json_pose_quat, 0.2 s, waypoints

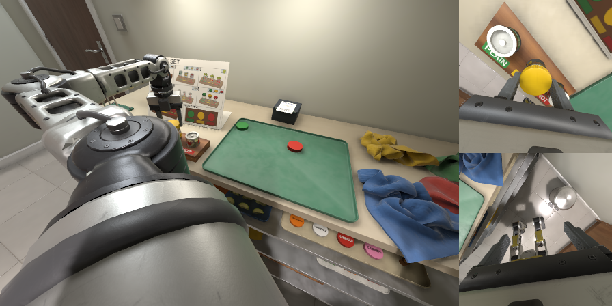R 372 -156 316, 0 0 -100, 0 -100 0, 110. L 132 672 99, 0 0 -100, 96 -29 0, 58. Base. Head 63 42. Camera 79 74 438, 34 66 -67, 89 -46 0
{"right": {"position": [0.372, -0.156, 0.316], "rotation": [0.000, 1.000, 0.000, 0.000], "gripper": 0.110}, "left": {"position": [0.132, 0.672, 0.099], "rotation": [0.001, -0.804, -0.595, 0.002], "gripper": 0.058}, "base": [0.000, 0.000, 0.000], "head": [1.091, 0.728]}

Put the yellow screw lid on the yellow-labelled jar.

{"left": {"position": [0.131, 0.668, 0.097], "rotation": [0.032, -0.803, -0.594, -0.041], "gripper": 0.047}, "head": [1.089, 0.727]}
